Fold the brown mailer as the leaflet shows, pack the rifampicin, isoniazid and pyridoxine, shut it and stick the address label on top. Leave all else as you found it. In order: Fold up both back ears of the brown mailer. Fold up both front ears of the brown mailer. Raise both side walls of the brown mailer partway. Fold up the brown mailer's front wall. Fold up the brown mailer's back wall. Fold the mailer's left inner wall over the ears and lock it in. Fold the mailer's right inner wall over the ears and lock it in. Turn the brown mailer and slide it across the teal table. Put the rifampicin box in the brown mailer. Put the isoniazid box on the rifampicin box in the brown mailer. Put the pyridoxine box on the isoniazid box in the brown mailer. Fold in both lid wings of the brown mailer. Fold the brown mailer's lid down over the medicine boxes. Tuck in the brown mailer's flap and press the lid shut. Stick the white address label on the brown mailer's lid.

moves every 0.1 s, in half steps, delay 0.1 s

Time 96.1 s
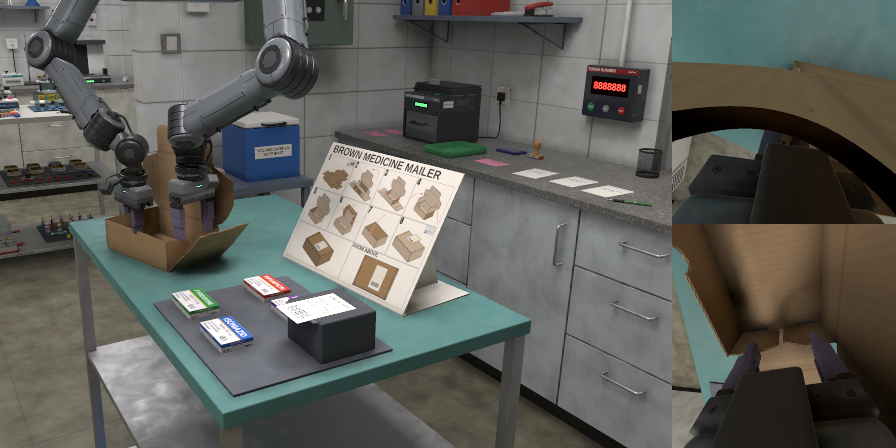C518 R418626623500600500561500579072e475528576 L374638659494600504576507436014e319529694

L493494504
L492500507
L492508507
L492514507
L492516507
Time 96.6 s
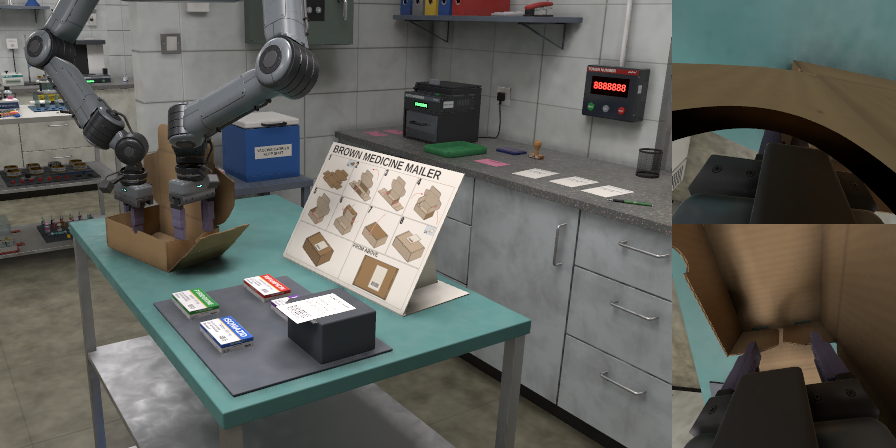C518 R418626624500600500561500579072e475528576 L373638659495600504576506436014e318529694

L493516504
L495516504502500499500e507506504
L498514501497500497500
L496516501497502497500
L497516503499502498500
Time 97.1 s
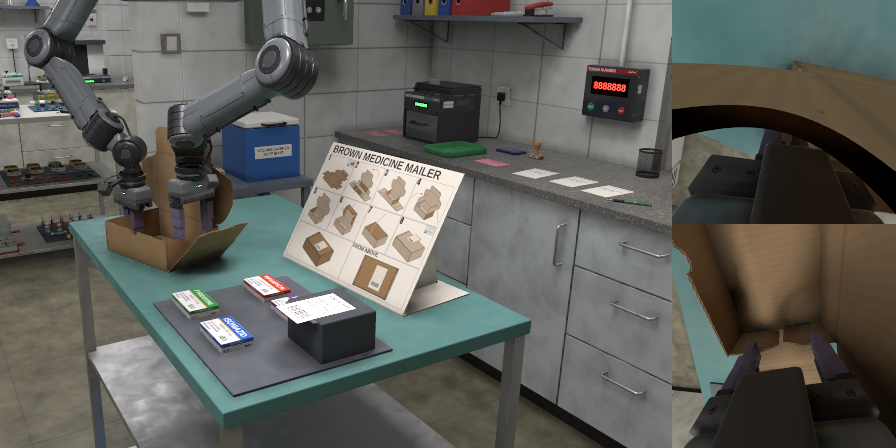C518 R418626624500600500561500579072e475528576 L374640659499600501577501436013e317528695

L495518504500500500500
hold
hold
L492506509510502512500
L491496511518502520500
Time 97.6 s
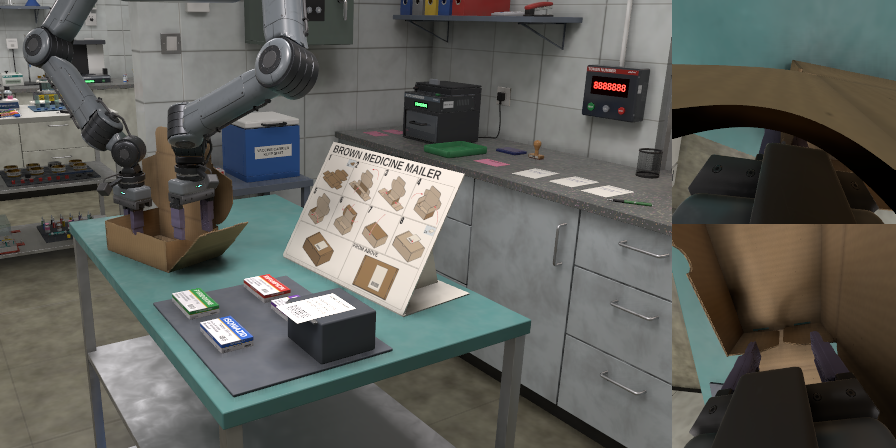C518 R418626624500600500561500579072e475529576 L373639659496600503576505436014e318529695

L493494510515502516500
L494500508
L493510506
L493516506
L493518506
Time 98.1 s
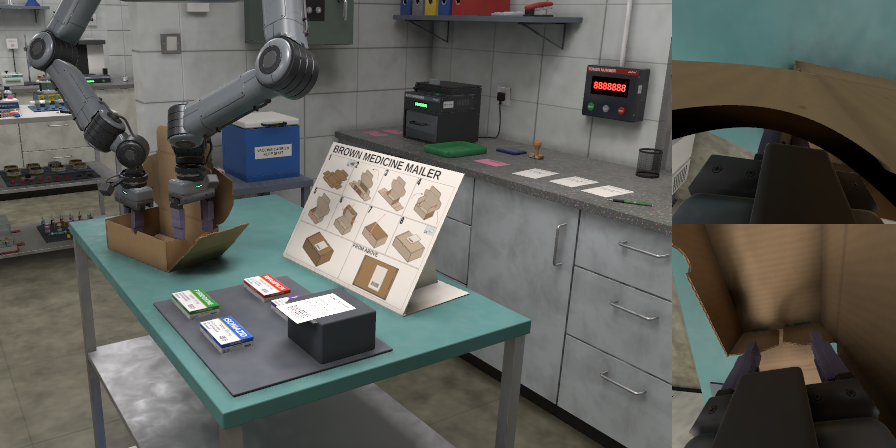C518 R418626624500600500561500579072e475528576 L373639660493600506576509436015e320530694

L493520506
L495524504501500502500
L497528503496500495500
L497530503496502495500
L497528503498502499500
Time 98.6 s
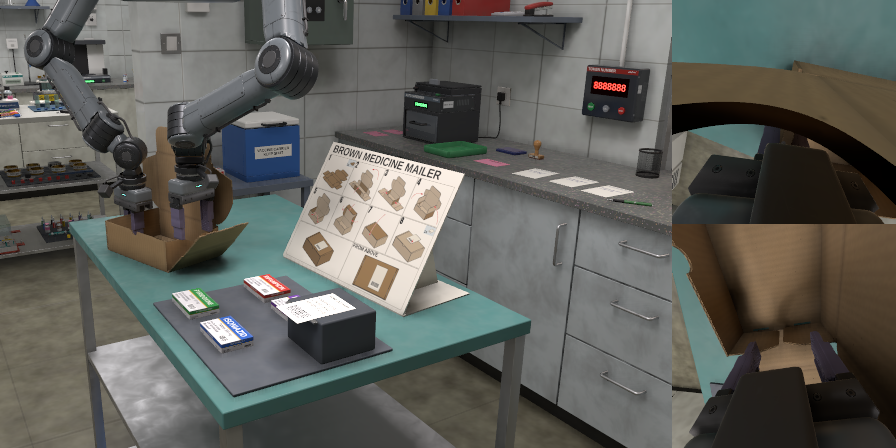C518 R418626624500600500561500579072e475528576 L374641659499600501576501435014e318528695

hold
hold
hold
L497512503500500500517
L499504502499500498500
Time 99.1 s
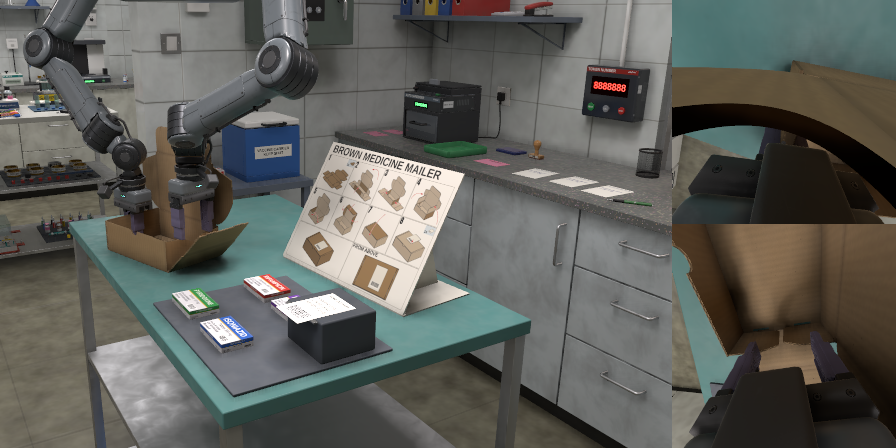C518 R418626624500600500561500579072e475528576 L374642659500600500576500435013e317528695

L499502502
hold
hold
L500496500
L500480500
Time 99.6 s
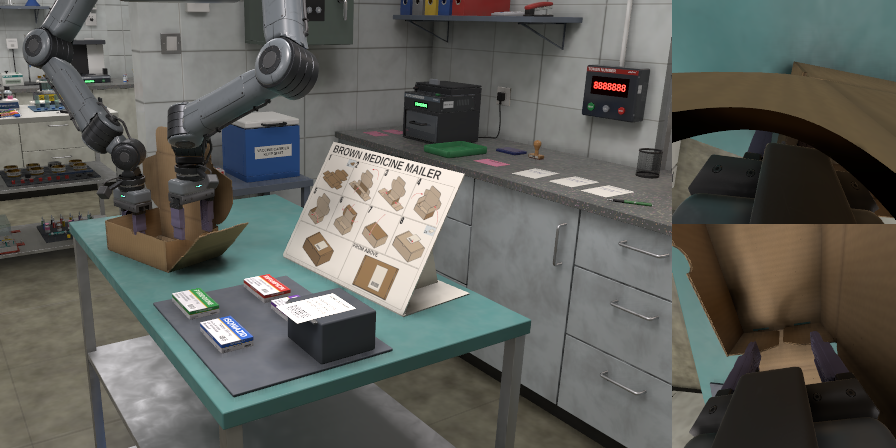C518 R418626624500600500561500579072e475528576 L374641660500600500576500435030e317528695

L498462499
L498452499
L498454501
L499472502
hold
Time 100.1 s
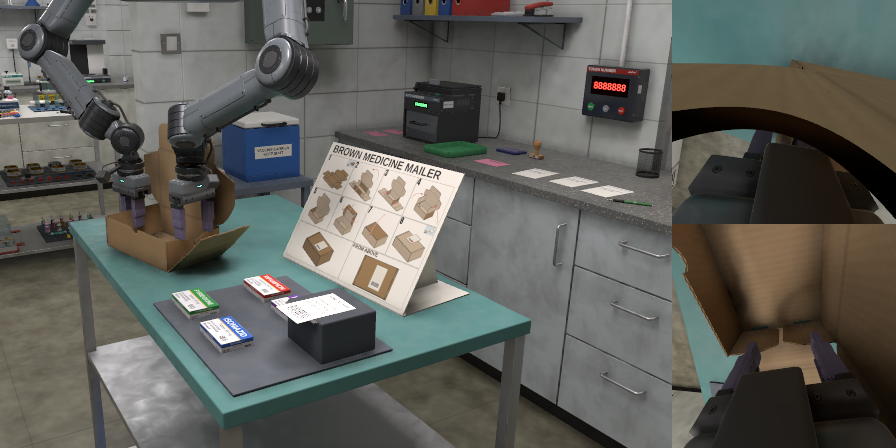C518 R418626624500600500561500579071e475528576 L374631660500600500576500435031e313525697

L498500501
hold
hold
L504506505512502492500
L510510512526502482500
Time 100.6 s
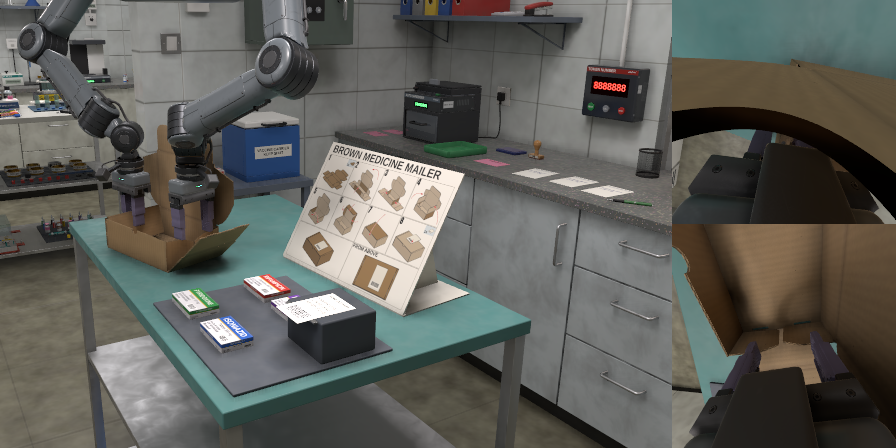C518 R418626624500600500561500579071e475528576 L374632660505600506576501435030e314526697

L513510515531502478500e525518480
L511512516532500480500
L511514516532500480500
L510516514532502482500
L508518514535502484500
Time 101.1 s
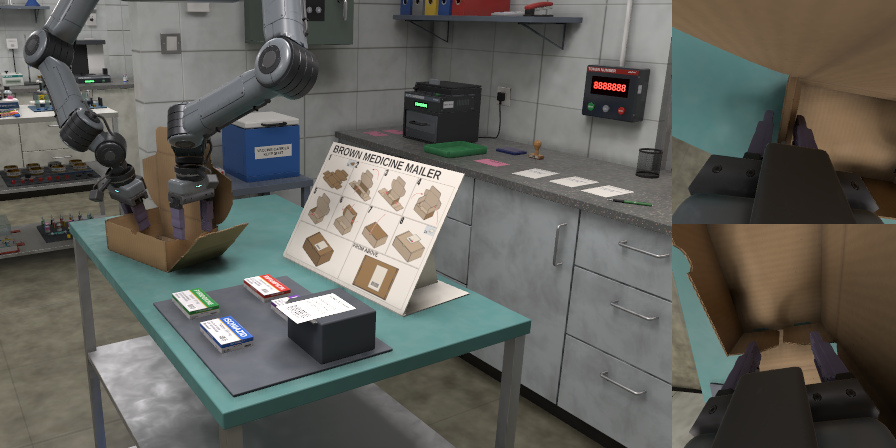C518 R418626624499600500561500579071e475528576 L377635664522592532576505435030e321530688

L508518512531502485500
L504512507519502492500
L501506504508500498500
L500502500502500499500
L499500498500500500470
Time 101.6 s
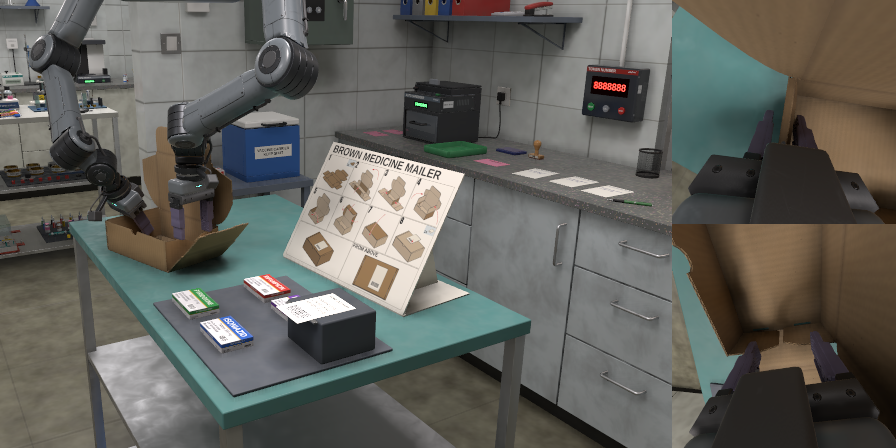C518 R418626624499600500561500579072e475528576 L378637666529584546576510435030e327532680

hold
hold
hold
hold
hold
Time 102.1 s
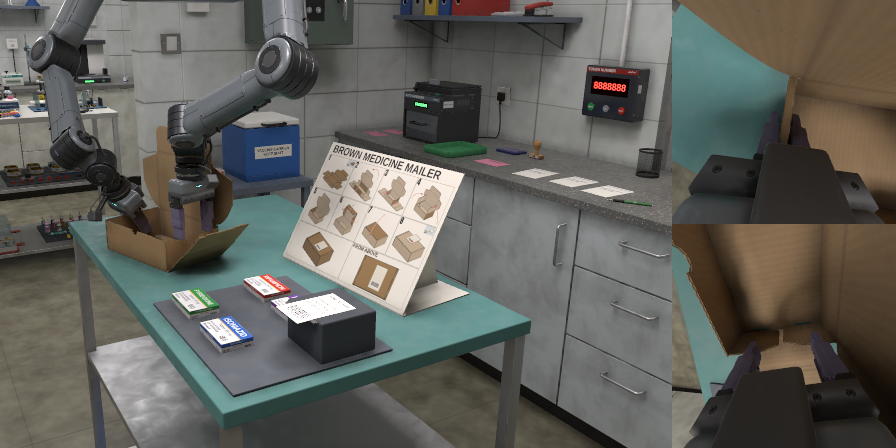C518 R418626624500600500561500579072e475528576 L378637666529584545576509435015e326532681

hold
L497498503
L495496504
hold
hold
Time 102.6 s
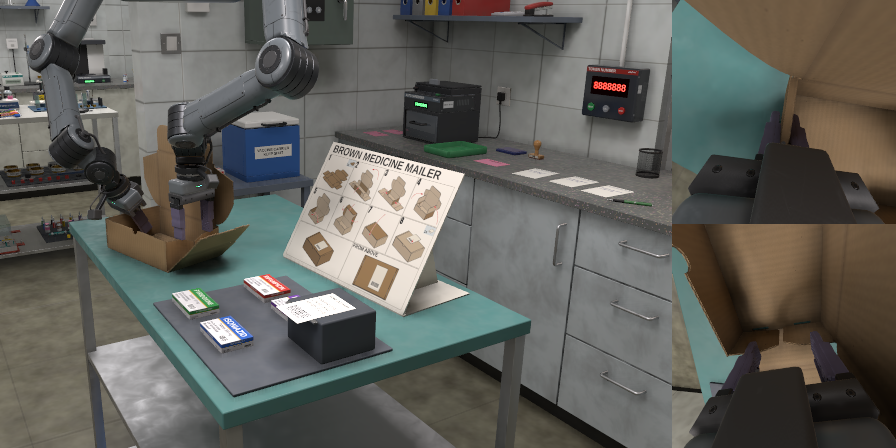C518 R418626624500600500561500579072e475528576 L379636665530584544576507435014e325531681

L493506504
L493514504
L495516504
L497516503503500503500
L497520503498500501500
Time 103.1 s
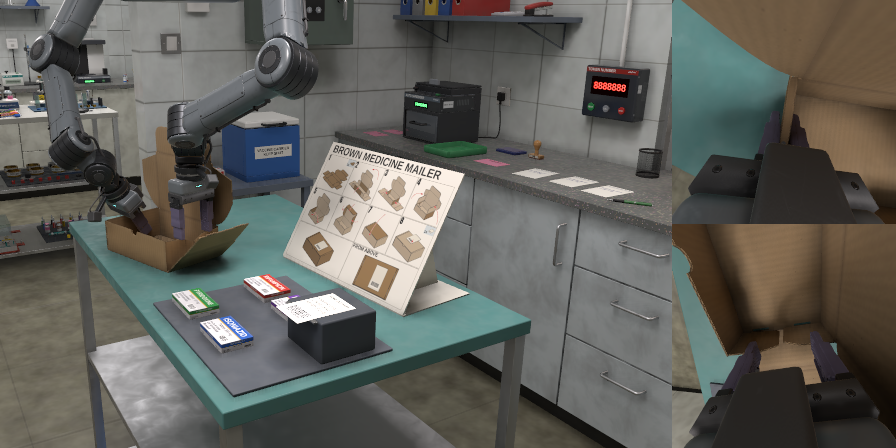C518 R418626624500600500561500579071e475528576 L378638666531584544576506435014e326532681

L498526501498500499500
L499530502499500498500
L499528502500502500500
L497526505502502499500
hold
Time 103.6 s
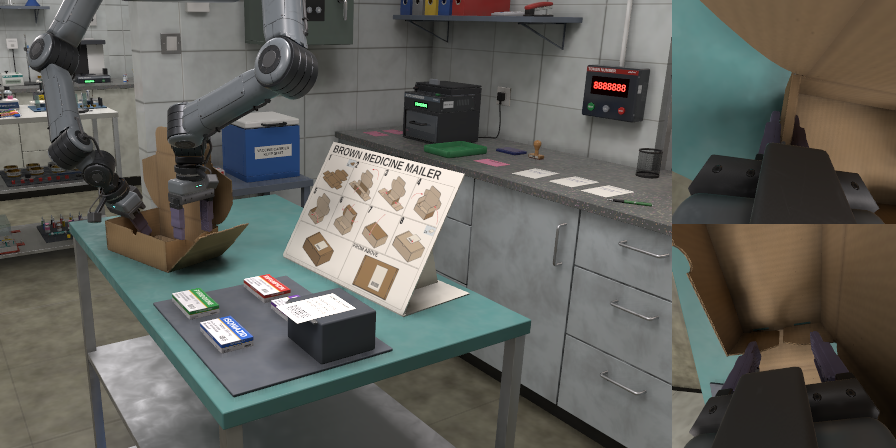C518 R418626624500600500561500579072e475528576 L378639665533586540576501436013e325531683

hold
hold
hold
L500522506506502498510
L502520506507502496504
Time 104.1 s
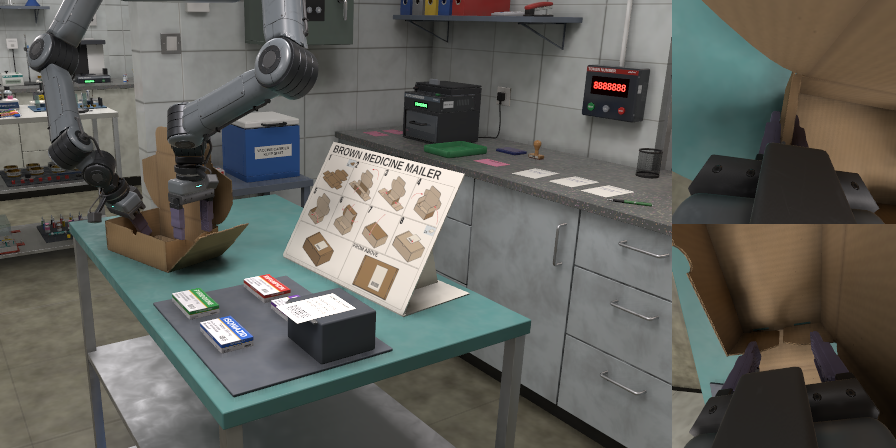C518 R418626624500600500561500579072e475528576 L378639665533586540577501436013e325531683

L502520506509502495500
L502520508511502495500
hold
L502518508
L500520508
L500522508
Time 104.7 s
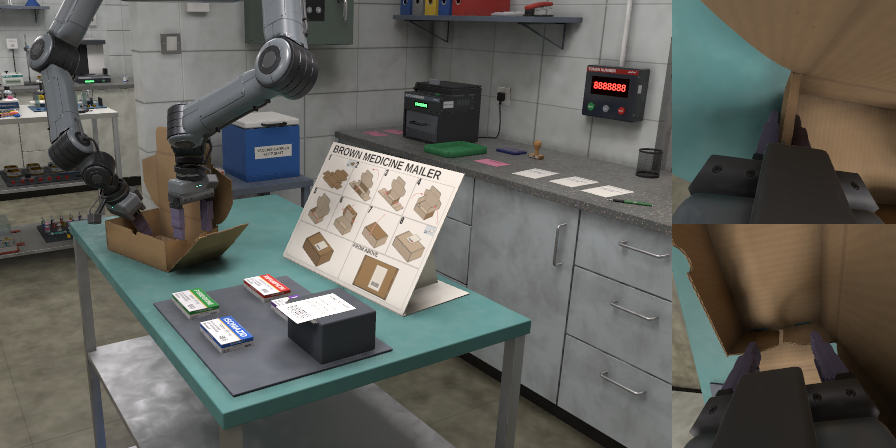C518 R418626624500600500561500579072e475528576 L379640665533586539576501435018e325532683

hold
hold
L502510508510500493500e522510489
L502502508510500491500e515506494
L502496508
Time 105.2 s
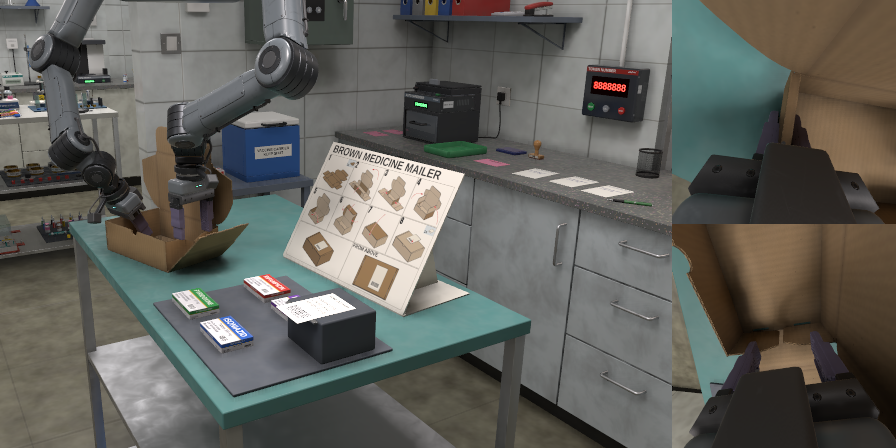C518 R418626624500600500561500579072e475528576 L379639665535585540576499435017e325532684

L502494506
hold
L501500504
L501506502
L501512502502500499483
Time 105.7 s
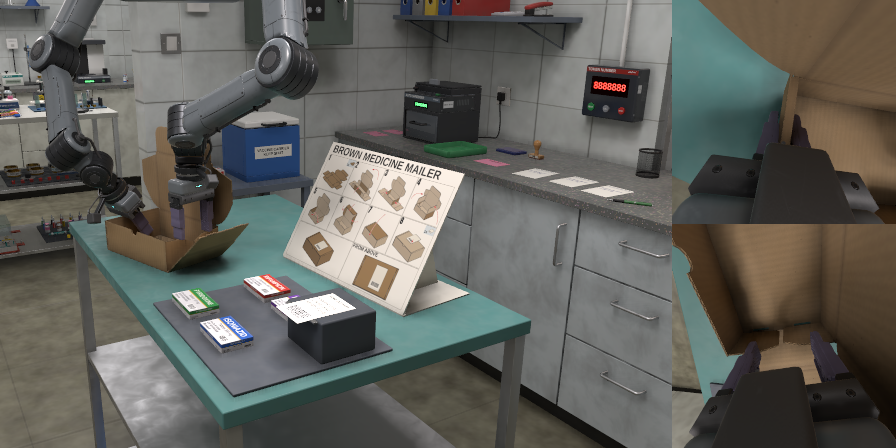C518 R418626624500600500561500579072e475528576 L379639665536583542576500435017e326532683

L501512502
L501512502
L499510504504500499500
L499510504506500500500
L498510507509500502500
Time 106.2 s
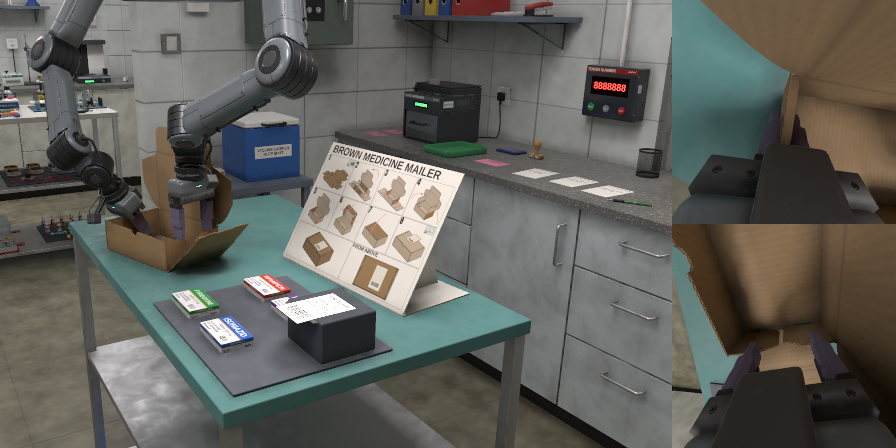C518 R418626624500600500561500579072e475528576 L379639665535584541576500435014e325532683

L498510507511502503500
L496512507512502505500
L496512507512500505500
L495512510512500507500
L495512510515500508500
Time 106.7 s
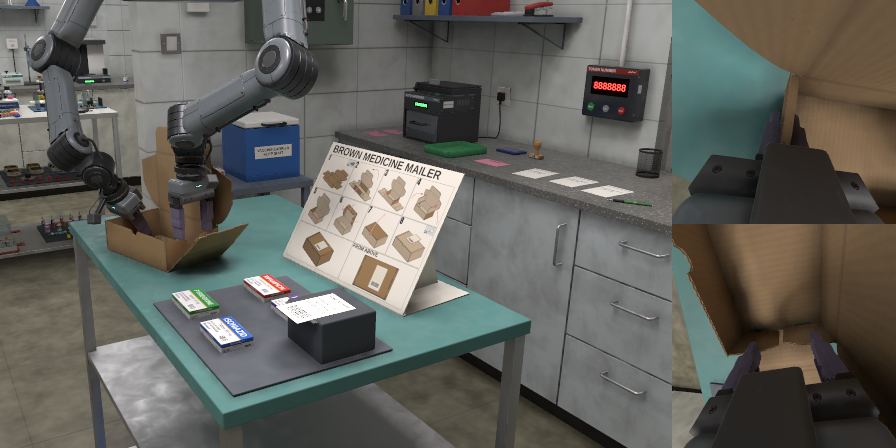C518 R418626624500600500561500579072e475528576 L379639665533584542575503434014e326532682

L493514510515500510500
L493514510515498508500
L495518510512498505500
L496520507509498502500
L498524507505498496500
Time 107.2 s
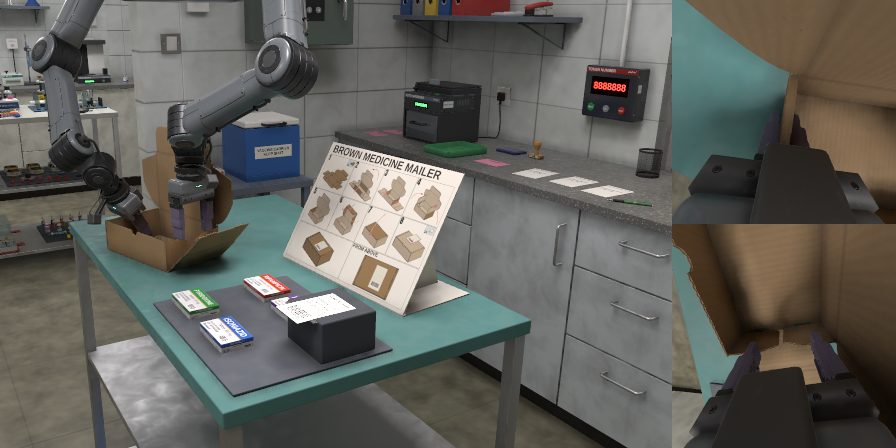C518 R418626624500600500561500579072e475528576 L378639666531584544575506435015e327532681

L499526504503500497500
L500524506506502498500
hold
hold
R504480493 L500520506508502498500
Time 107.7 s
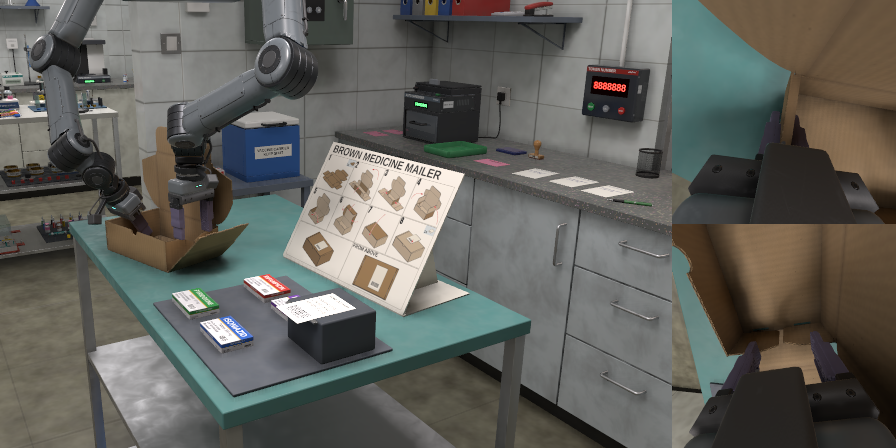C518 R418626624500600500561500579072e475528576 L379640665533584542576503435014e326532682

R502452493498502501492 L501518504505502496500
R498446492500514500500 L503514503505502494500
R493456490500528500500 L503512503502502493500
R492462486500534500500 L503510503
R494464485499536498500
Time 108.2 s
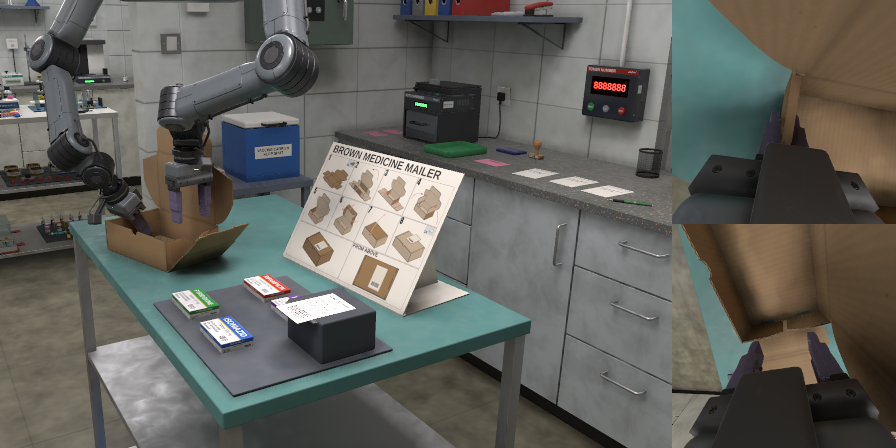C518 R417613621500600500576500565064e475526573 L379640665534585541576500436013e325532683

R501472483499536498500
R507480481500536500500 L503510503
R519488480500534500500
R525494478500534500500
R533498476500536500500
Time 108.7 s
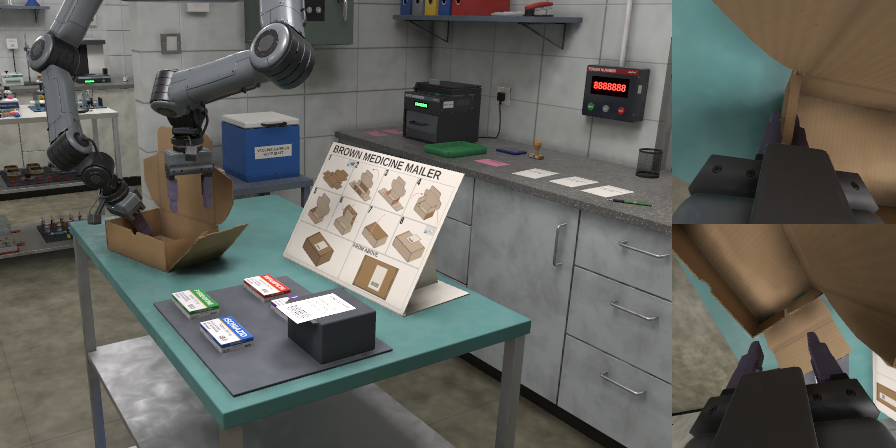C518 R420609615500600500594500535064e475521567 L379640665534585541576500435013e325532683

R534500475500536500500
R534502475500534500500
R534502475500534500500e535474484
R534502475500536500500e535474485
R534502475500536500500
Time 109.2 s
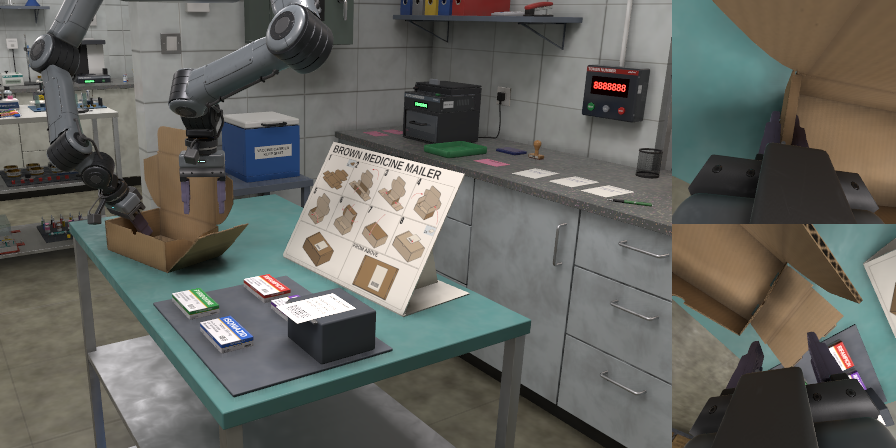C518 R429609610500600500600500505064e484513561 L379640665535585541576500435013e325532683

R534502475500536500500
R536502475500534500500
R534500475500534500500
R534500475500536500500
R534502475500536500500
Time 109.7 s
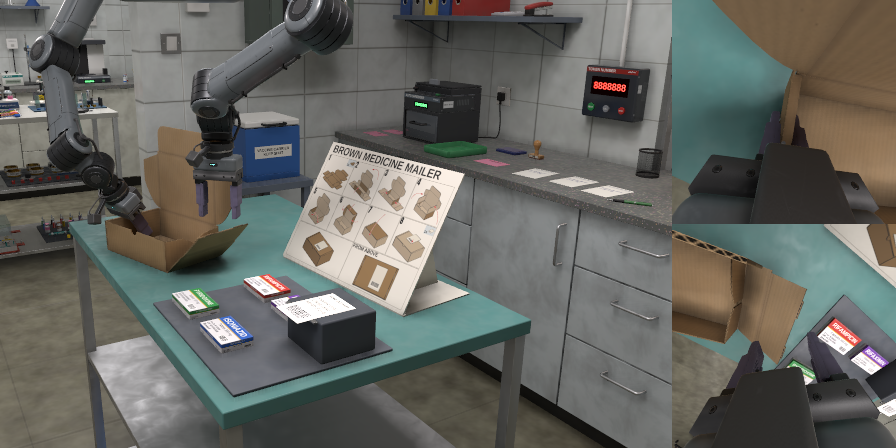C518 R439609602500600500595500469064e492504558 L379640665535585541576500435013e325532683

R536502473500536500500
R534502475500536500500
R533504476500534500500
R529508479500534500500
R527518479500532500500
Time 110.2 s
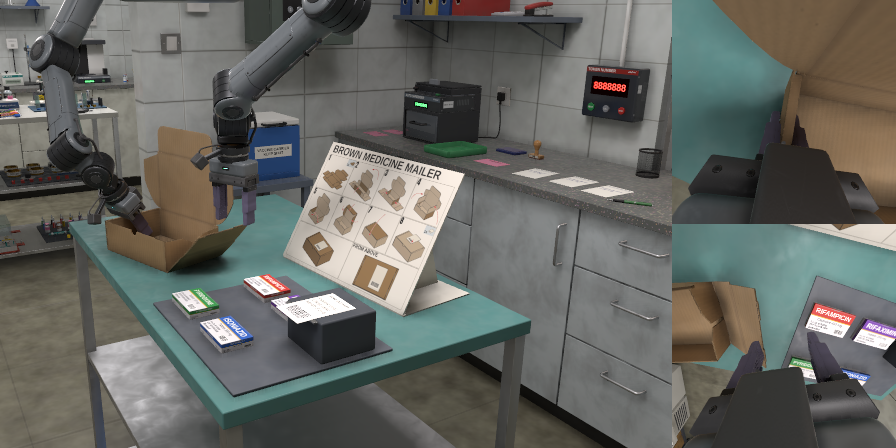C518 R447610596500600500581500442064e499497556 L379640665535585541576500435013e325532683

R523550485500520500500
R516576489
R507554496
R503518497
hold
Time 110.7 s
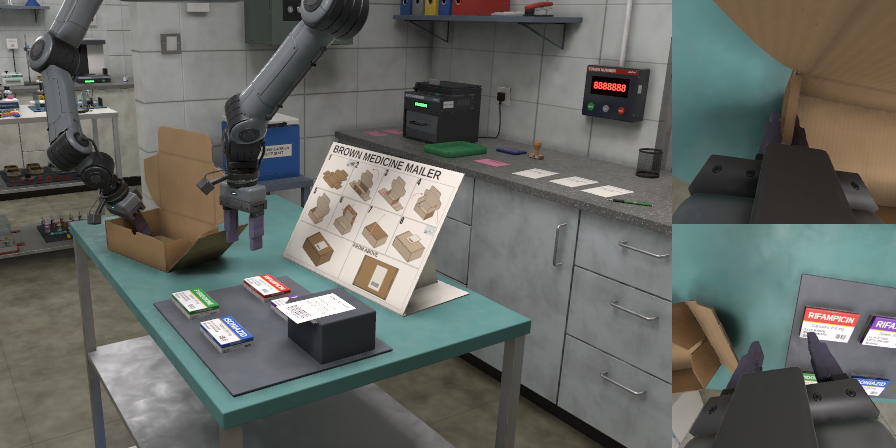C518 R451622594500600500576500435064e497501558 L379640665535585541576500435013e325532683

hold
R481492514
R464484527
R457476531
R463470532e478516502
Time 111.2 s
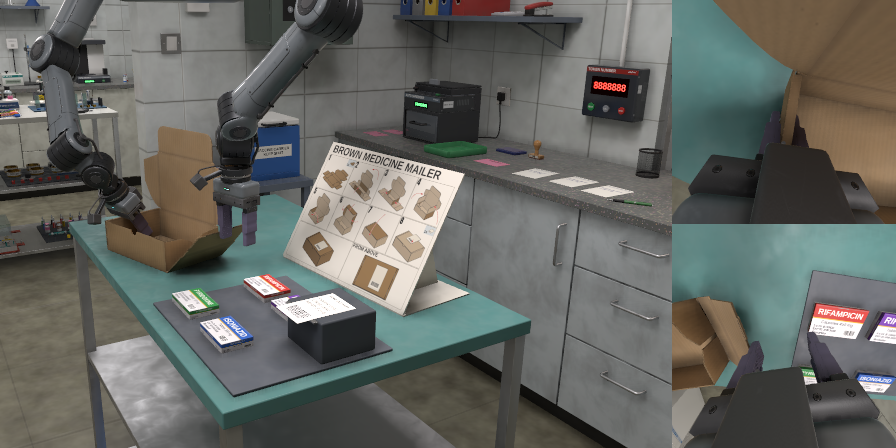C518 R444618599500600500576500435064e493502557 L379640665535585541576500435013e325532683

R460472535
R462474534
R460476533
R460482533
R458486535
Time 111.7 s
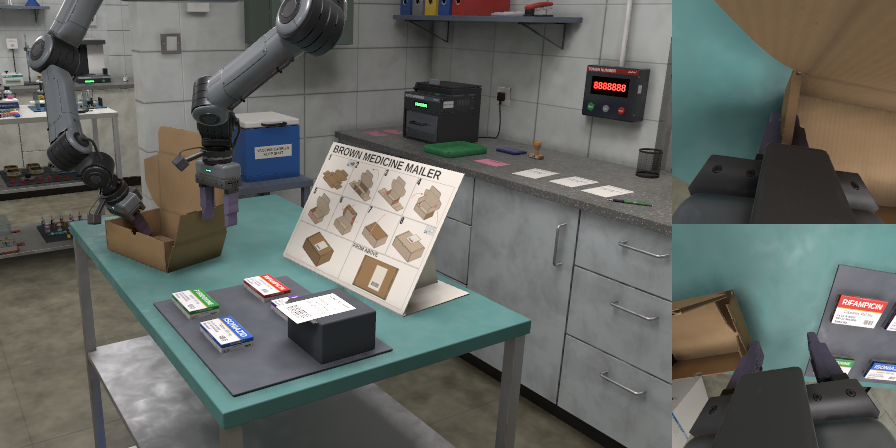C518 R433612608500600500576500435064e484508558 L379640665535585541576500435013e325532683

R459490537
R457494538
R458500535
R463508532
R468516526
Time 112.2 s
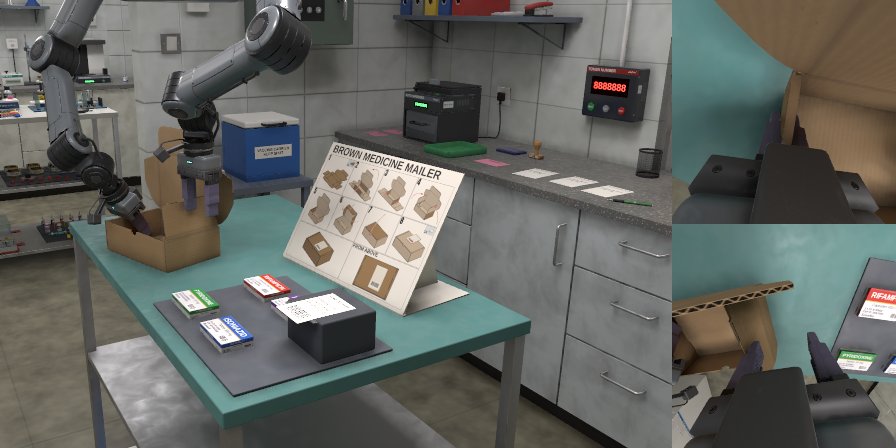C518 R422612618500600500576500435063e470516562 L379640665535585541576500435013e325532683

R472522525
R475528522e478524523
R480532516
R483536513
R485538513
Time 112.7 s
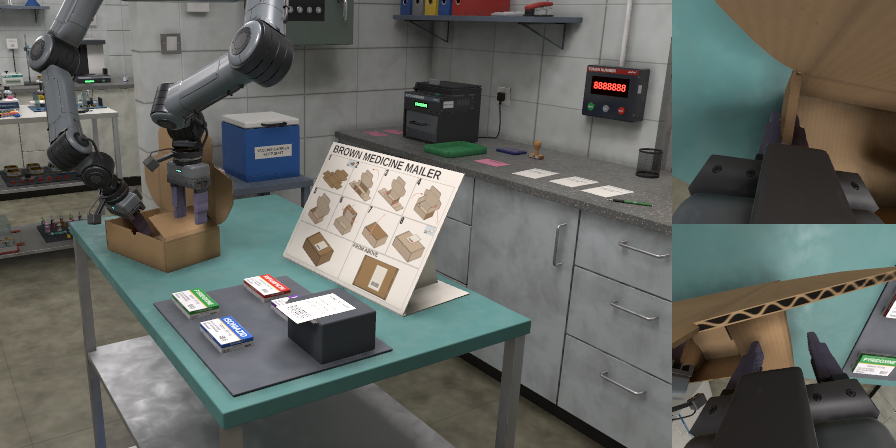C518 R415620623500600500576500435063e463522567 L379640665535585541576500435013e325532683

R487540512
R490540509
R497540503
R507540494
R515538487
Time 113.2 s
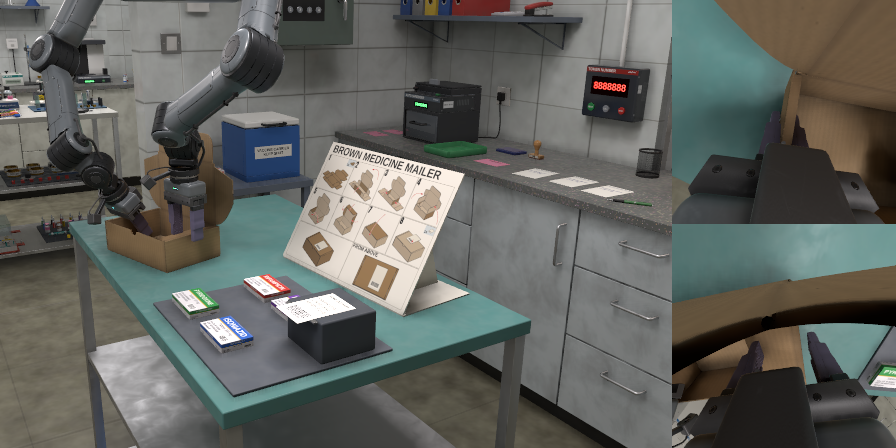C518 R414630624500600500576500435064e460525571 L379640665535585541576500435013e325532683

R522536481
R525532480501500498480
R520520490510500491500
R512510505518500482466
R508506512523500479500
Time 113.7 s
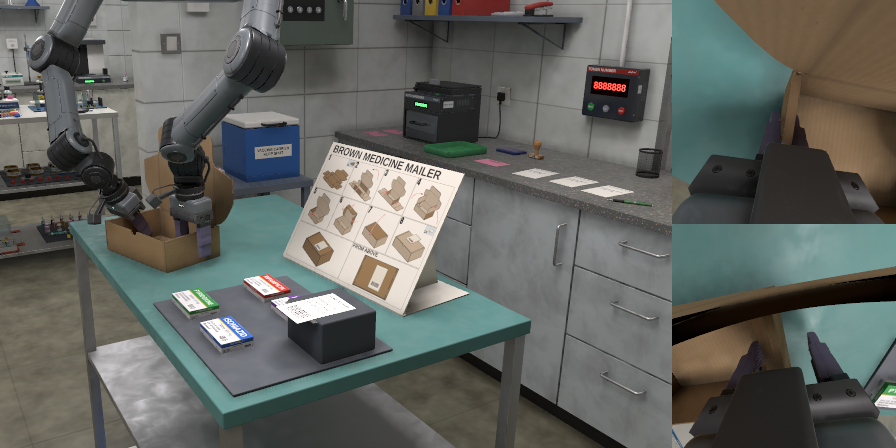C518 R418637622506600508576501435059e460525571 L379640665535585541576500435013e325532683

R510504514525500478465e479510514
R514502513524500476500
R522504510524502476486
R526508511524502476500
R526512511524502474500
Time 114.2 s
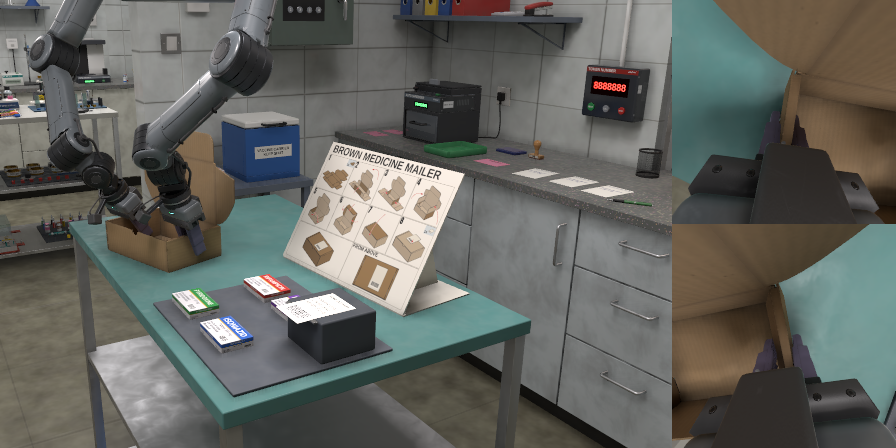C518 R419636625524591533576503435024e453526574 L379640665534585541577500436013e326532683

R529516514521502473500
R530518516518502476500
R529518514511502482490
hold
hold
